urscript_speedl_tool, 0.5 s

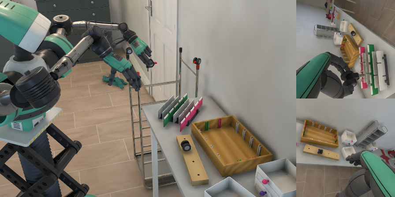R -111 532 1071, 0 100 0, 96 0 -28, 96, tips 15 -12 123, 21 106 124, 4 106 125, -13 107 122, -28 104 102. L -19 632 1533, 58 80 14, -23 0 97, 31, tips 14 -22 124, 24 -67 126, 6 -67 125, -10 -43 56, -22 -41 51. Base. Camera 927, -2 49 87, 100 3 0

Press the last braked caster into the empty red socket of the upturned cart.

speedl(in_tool([0.000, 0.000, 0.000, 0.00, 0.00, 0.00]), a=5) # right
rq_move(0) # right
set_thumb([0.000, 0.000, 0.000]) # right
set_index([0.000, 0.000, 0.000]) # right
set_middle([0.000, 0.000, 0.000]) # right
set_ring([0.000, 0.000, 0.000]) # right
set_little([0.000, 0.000, 0.000]) # right
speedl(in_tool([0.072, 0.206, -0.018, 0.00, -0.02, 0.01]), a=5) # left
rq_move(213) # left
set_thumb([0.000, 0.000, 0.000]) # left
set_index([0.000, 0.000, 0.000]) # left
set_middle([0.000, 0.000, 0.000]) # left
set_ring([0.000, 0.000, 0.000]) # left
set_little([0.000, 0.000, 0.000]) # left
set_base([0.000, 0.000, 0.000])
